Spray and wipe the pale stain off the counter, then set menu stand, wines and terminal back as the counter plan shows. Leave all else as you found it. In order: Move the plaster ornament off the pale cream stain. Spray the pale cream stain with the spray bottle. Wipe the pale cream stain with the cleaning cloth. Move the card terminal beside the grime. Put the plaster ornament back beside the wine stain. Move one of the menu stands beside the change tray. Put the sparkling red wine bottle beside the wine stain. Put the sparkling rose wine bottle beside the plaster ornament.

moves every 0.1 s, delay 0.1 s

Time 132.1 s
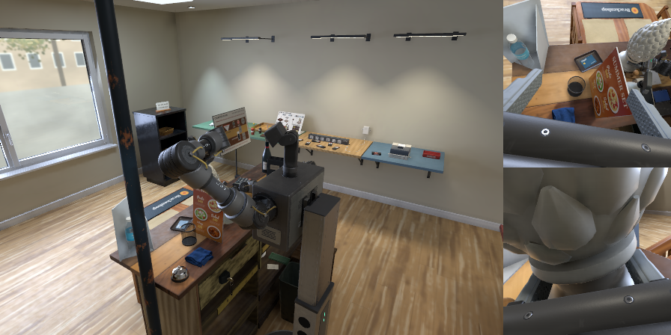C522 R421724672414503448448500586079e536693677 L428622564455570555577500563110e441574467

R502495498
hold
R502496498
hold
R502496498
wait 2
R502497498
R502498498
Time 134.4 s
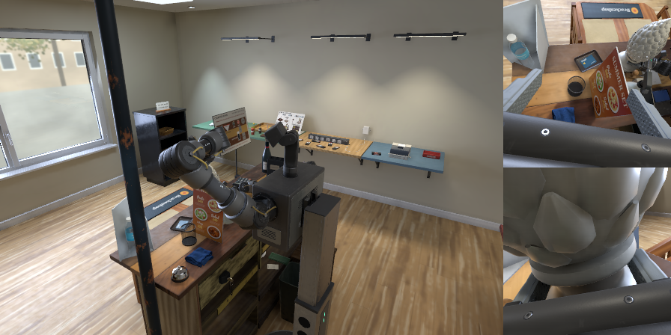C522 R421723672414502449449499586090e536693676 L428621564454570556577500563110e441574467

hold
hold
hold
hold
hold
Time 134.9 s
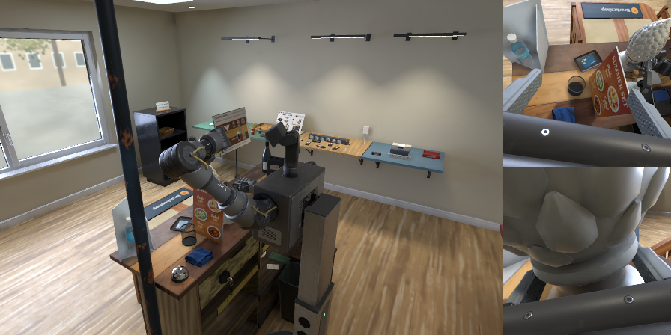C522 R421724671414503449449500586096e536693676 L429621563454570556577500563110e441574467

hold
hold
hold
R500501501
R499502502
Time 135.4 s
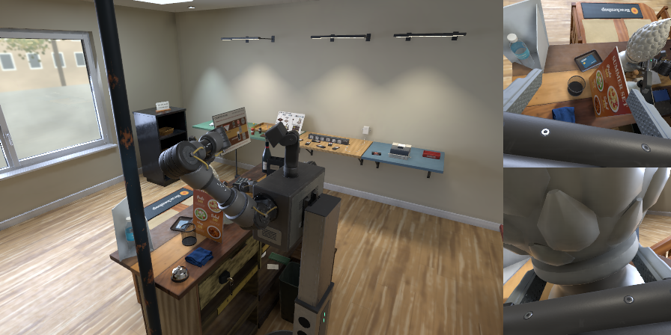C522 R421724671414503449449500586096e536693676 L429621563454569556577500563110e441574467

R499502501
hold
hold
hold
R504502503 L498504502500500500460
R509503506 L495509505500500500460
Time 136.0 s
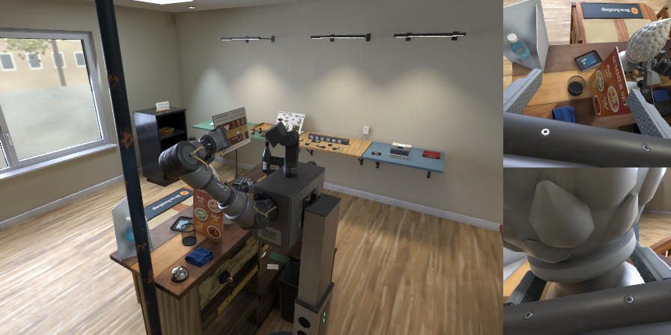C522 R421724672414503449449500586096e535693676 L429621563454569556577500563110e441574467

R518503512 L489519509499500500460
R525501516 L484527513499501499460
R533499522 L479536517499501499460
R536498524 L475541519500501499460
R535497523 L473545520500501500460e474521523
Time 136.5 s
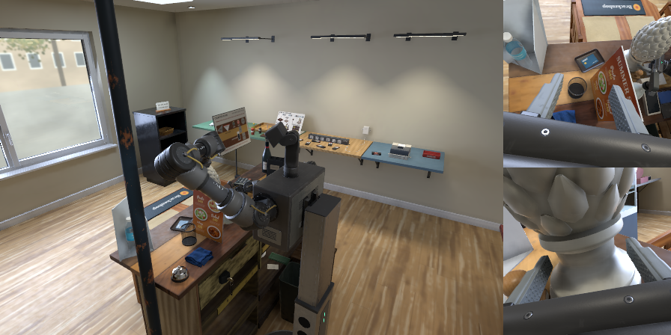C522 R430725678414503449449500586096e543693680 L423631568456571555578500563053e434578472

R531496518 L472546520499501500462
R523489511500502498500 L473546519
R518482504500505495500 L473546519499500499500
R514469497500508493500 L473545520
R514460492500511491500 L473545520500501499500
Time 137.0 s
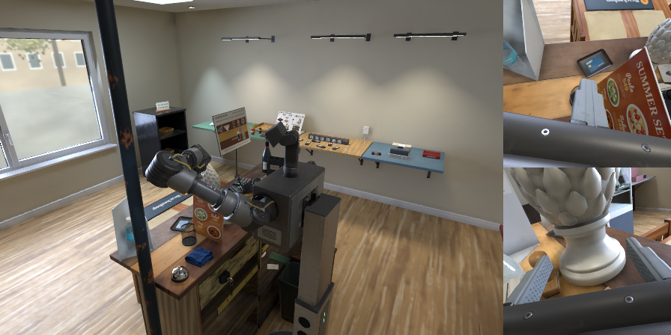C522 R444721686413506451452502587096e559690685 L409654578457572554579501562000e421590484

R515452489500513490500 L473545520e481533518
R516449488501514488500 L473545519499501500500
R515448488501514488500 L473545520499501500500
R515447489501515488500 L473546521499501499500
R515448489500515488500 L472546521
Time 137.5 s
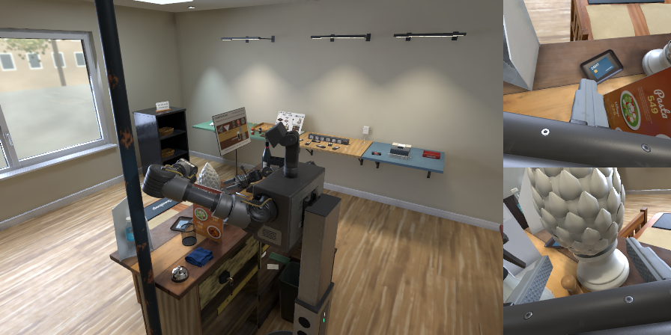C522 R451699681407522471472508596096e579680691 L396676588459574554580501561000e411606493

R515449488500515488500 L472545520500501499500e490532519
R516448488500514488500 L472546520
R517449488501514488500 L473545520499501500500
R517448488501514487500 L473545521499501500500
R516450489501514487500 L473543520
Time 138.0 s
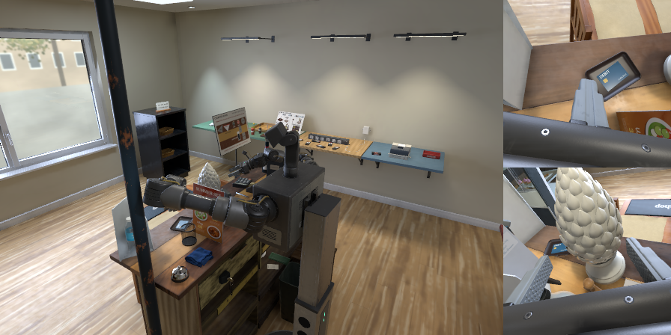C522 R459674676409541495499510600096e580663696 L383699598461575553580500560000e406623503

R514454491500513488500 L475540518500501500500
R512460491500512490500 L479535515500501500500
R512463491500511490500e472437497 L482530514
R512465491500510490500e485423491 L485525513500501500500
R513465492500510491500e496416484 L487521511
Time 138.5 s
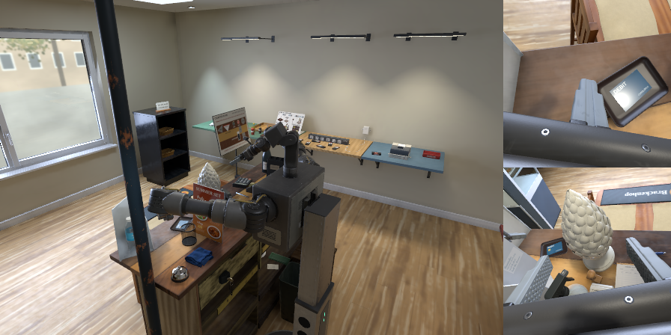C522 R466653671418556514522507597096e563637698 L371718606462576552581500558000e405637514

R513466491500510491500e501420479 L489518509
R514464491500510491500e502424473 L490515507500500500500
R513464491500510491500e503431469 L492512506
R510471494501508493500e503448473 L495507503
R507481496501506495500e502466480
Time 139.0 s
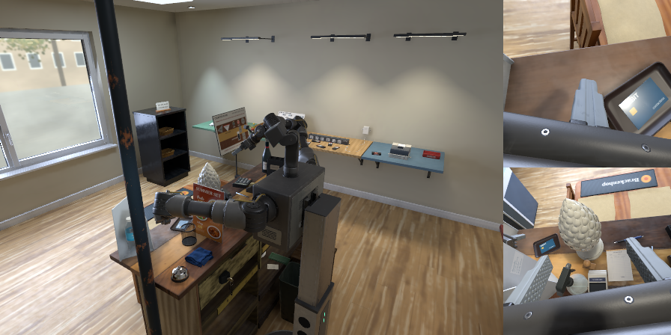C522 R472636667431567527539503592096e563600688 L366727610463577552582500558000e407644520

R504491498e501483490
hold
hold
hold
hold
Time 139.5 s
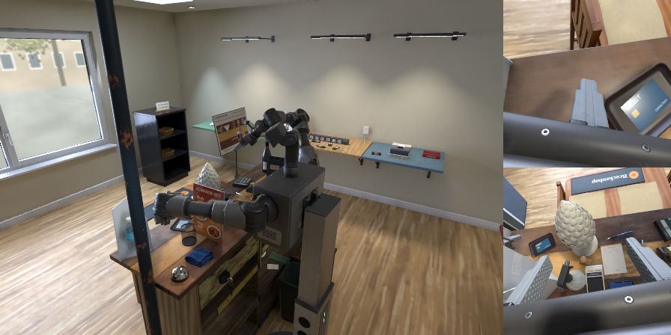C522 R474631666435569531544500590096e564591682 L366727611463576553582500558000e407645521

hold
R500499499
R500499499
L499500500
hold
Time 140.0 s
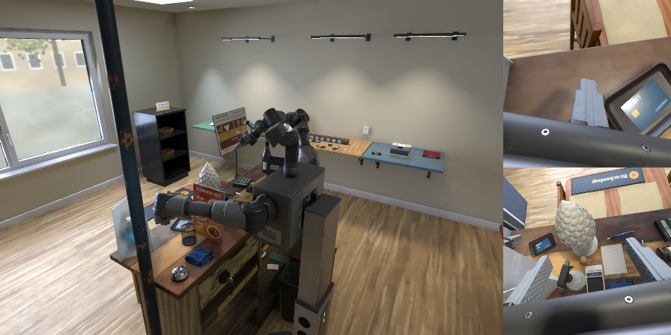C522 R474631666435569531544500590096e564591682 L366727611463576553582500558000e407645521

hold
hold
L502503500499502499500
L504508500497504498500
L506516501494507496500
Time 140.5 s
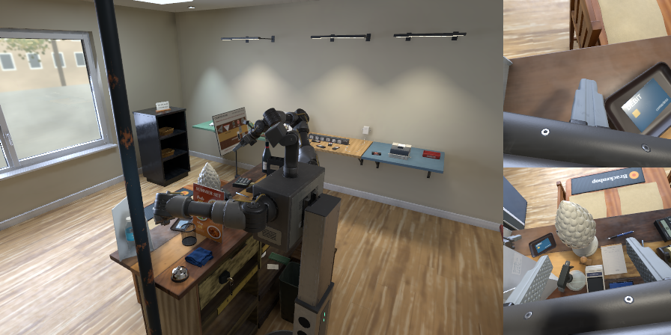C522 R474631666435569531544500590096e564591682 L366728611464577552583500556000e407645521

L508522502492510495500
L509524502491511495500
L509522501492510496500
L509514502494507497500
L510507504
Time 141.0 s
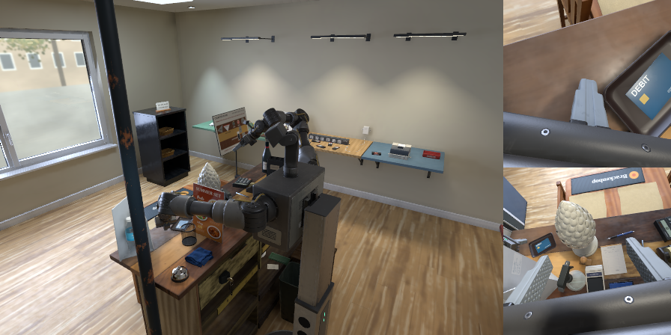C522 R474631666435569531544500590096e564591682 L369738612478586547590500543000e409649528

L513502505499501499500
L515501506
L516500507
L516500508
L516500508
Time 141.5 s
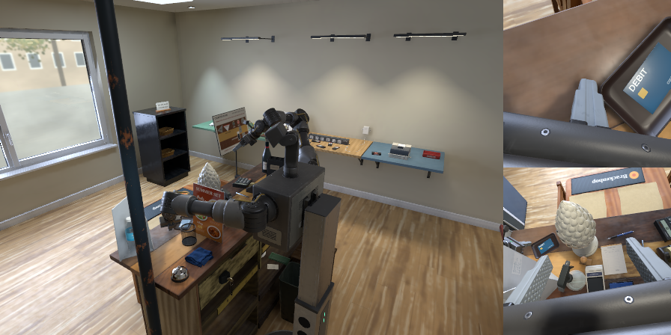C522 R474631666435569531544500590096e564591682 L376739614480587546591500541000e410649531

L515499508
L513499506e502494507
L510500505e502497505
L506500503e501499504
L503500501
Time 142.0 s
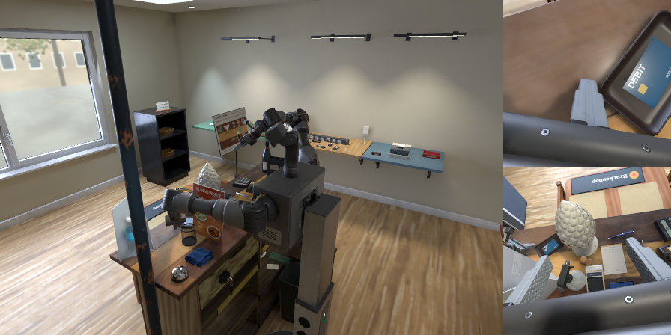C522 R474631666435569531544500590096e564591682 L382739618480587546591500541000e411648534

hold
hold
hold
L499499499
L497497498
L494490495
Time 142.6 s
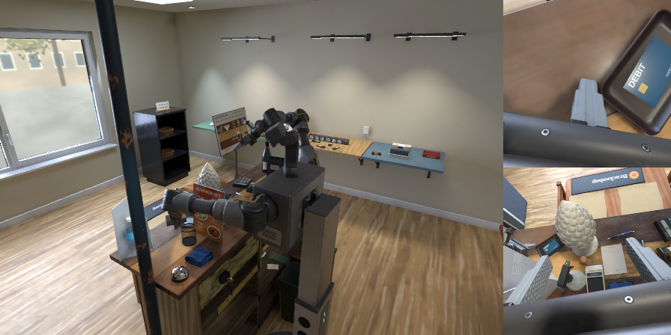C522 R474631666435569531544500590096e564591682 L382739618480587546591500541000e411648534

L492482492
L493470488500499500500
L495459486
L499450486500498501500
L503446487500497501540
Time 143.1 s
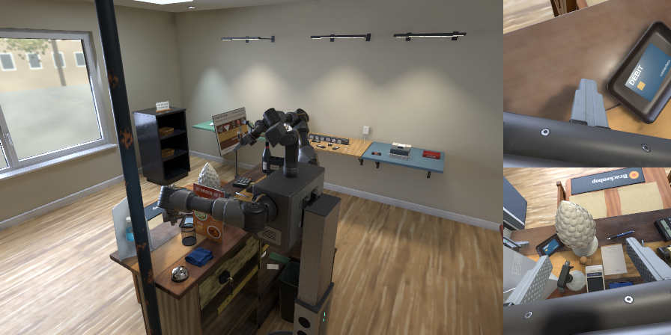C522 R474631666435569531544500590096e564591682 L379729614479587545591500542000e409640528

L507444489500496501540
L508443490500495501540e503458486
L509442491500495501540
L509444490500495501535
L510445489500494502500
